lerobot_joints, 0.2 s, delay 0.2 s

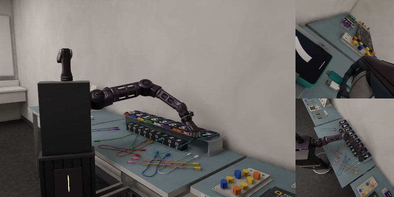R joints 133 70 84 72 -142 -30 44, -110 -701 91, 1 -4 -100, -94 -34 0, 0, tips 15 31 90, 16 44 91, 6 38 53, -8 36 47, -18 35 43. Torso joints 651. Base. Camera -1368 -94 569, 95 -25 -17, -25 -97 1
{"j1.pos": 132.7, "j2.pos": 69.8, "j3.pos": 84.3, "j4.pos": 71.7, "j5.pos": -142.2, "j6.pos": -29.9, "j7.pos": 43.7, "grip.pos": 0, "thumb_x.pos": 15.0, "thumb_y.pos": 31.2, "thumb_z.pos": 90.2, "index_x.pos": 16.1, "index_y.pos": 43.7, "index_z.pos": 91.2, "middle_x.pos": 5.8, "middle_y.pos": 37.6, "middle_z.pos": 52.7, "ring_x.pos": -8.1, "ring_y.pos": 35.6, "ring_z.pos": 46.7, "little_x.pos": -18.4, "little_y.pos": 35.1, "little_z.pos": 43.0, "t1.pos": 650.7, "forward.pos": 0.0, "left.pos": 0.0, "turn_left.pos": 0.0}

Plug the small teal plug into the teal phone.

{"j1.pos": 131.2, "j2.pos": 70.4, "j3.pos": 85.3, "j4.pos": 69.3, "j5.pos": -142.9, "j6.pos": -31.4, "j7.pos": 45.4, "grip.pos": 0, "thumb_x.pos": 16.9, "thumb_y.pos": 46.2, "thumb_z.pos": 81.2, "index_x.pos": 18.9, "index_y.pos": 29.7, "index_z.pos": 81.2, "middle_x.pos": 5.8, "middle_y.pos": 37.6, "middle_z.pos": 52.6, "ring_x.pos": -8.2, "ring_y.pos": 34.8, "ring_z.pos": 47.1, "little_x.pos": -18.1, "little_y.pos": 35.2, "little_z.pos": 43.1, "t1.pos": 650.7, "forward.pos": 0.0, "left.pos": -0.1, "turn_left.pos": 0.0}
